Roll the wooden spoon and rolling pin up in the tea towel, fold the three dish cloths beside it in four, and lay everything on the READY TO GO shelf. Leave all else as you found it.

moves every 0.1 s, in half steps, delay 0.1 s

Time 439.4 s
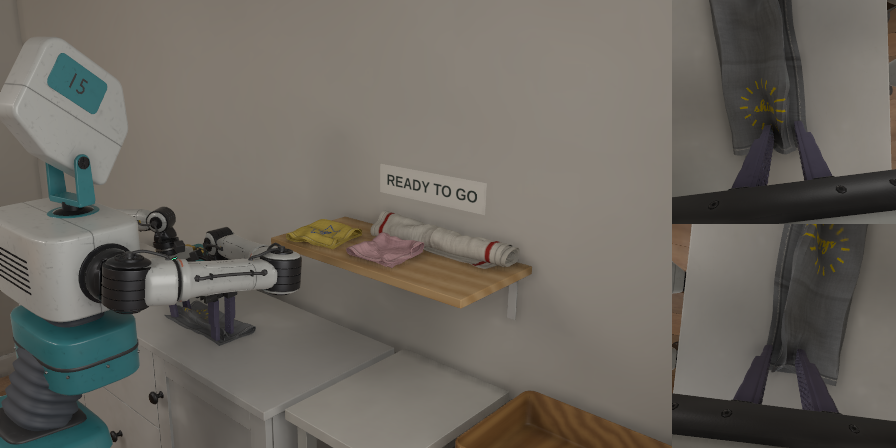C517 R424697662494599514568493573034e469626590 L390697697514599495432506427031e306631710

R500500500500500500497 L500500500500500500497
hold
R500500500500500500497 L500500500500500500497
hold
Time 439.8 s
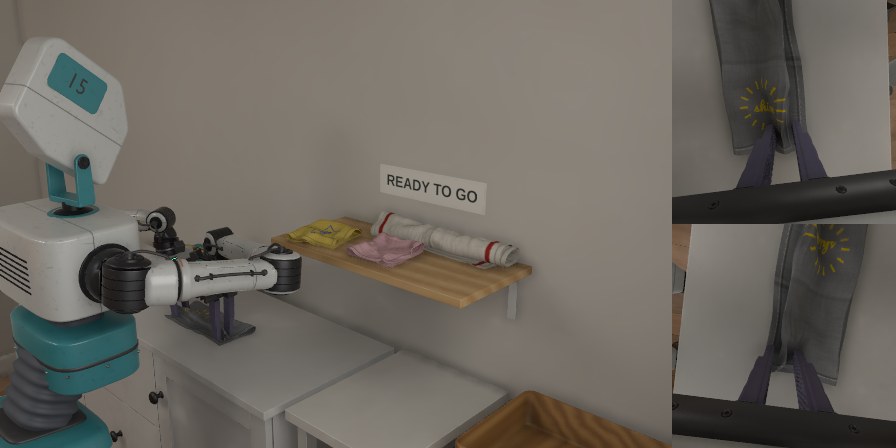C517 R424697662494599514568493573028e469626590 L390697697514599495432506427025e306631710

R500500500500500500497 L500500500500500500497
hold
R500500500500500500497 L500500500500500500497
hold
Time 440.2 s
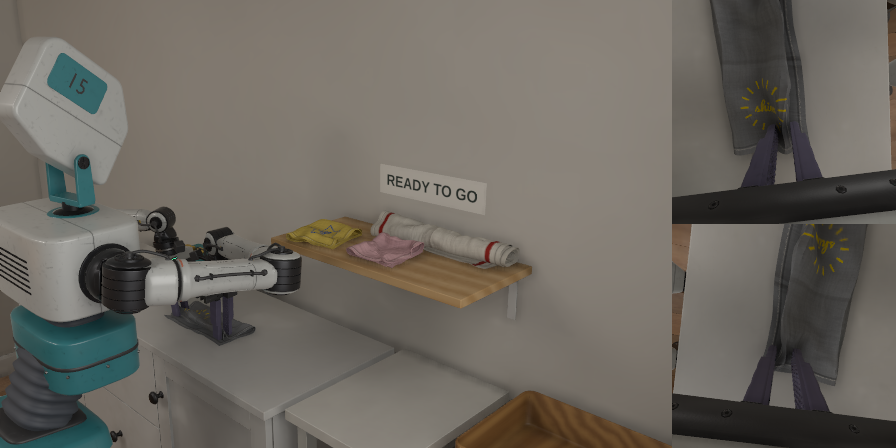C517 R424697662494599514568493573022e469626590 L390697697514599495432506427019e306631710

R500500500500500500497 L500500500500500500497
hold
R500500500500500500497 L500500500500500500497
hold
